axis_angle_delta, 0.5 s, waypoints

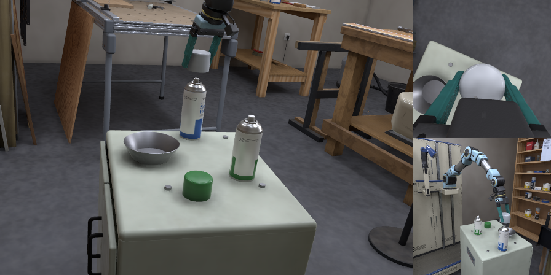R 254 -859 222, 5 -34 -94, -99 -16 0, 64. Camera 749 223 478, -42 -83 -37, -90 41 12

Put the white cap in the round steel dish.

position: 2.9 2.5 1.0; gripper: 6.2
